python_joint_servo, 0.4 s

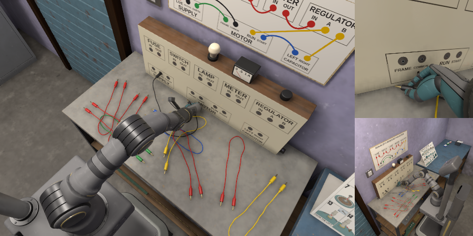R joints 16 58 16 91 -2 -20 41, 659 20 810, 41 53 -74, 79 -61 1, 1, tips 15 29 104, 16 48 106, 6 37 55. Torso joints 545. Base. Camera 144 -317 1739, 39 32 -86, 63 -78 0
arm.servo_j([0.271, 1.008, 0.276, 1.586, -0.028, -0.352, 0.709])
arm.gripper.move(0.001)
arm.move_thumb(0.015, 0.029, 0.104)
arm.move_index(0.016, 0.048, 0.106)
arm.move_middle(0.006, 0.037, 0.055)
torso.move(0.545)
base.move(0.000, 0.000, 0.000)

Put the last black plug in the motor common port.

arm.servo_j([0.057, 0.815, 0.092, 1.811, 0.393, -0.438, 0.654])
arm.gripper.move(0.000)
arm.move_thumb(0.015, 0.044, 0.099)
arm.move_index(0.016, 0.032, 0.099)
arm.move_middle(0.006, 0.037, 0.053)
